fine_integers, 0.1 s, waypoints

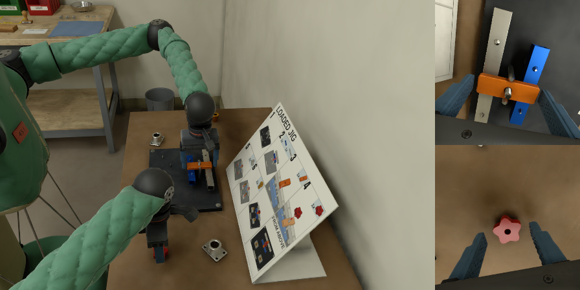R 521 -426 37, 0 0 -100, -7 -100 0, 60. L 674 -154 64, 0 0 -100, -100 8 0, 89. Camera 519 -959 764, 20 77 -61, 97 -22 4
52061,-42642,3724,31361,-1022,-12,5963,67384,-15377,6449,-21275,23049,16,8950

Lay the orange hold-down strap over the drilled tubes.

52055,-42773,2455,31366,-1156,-27,5963,67356,-15432,6426,-21282,23113,62,8950
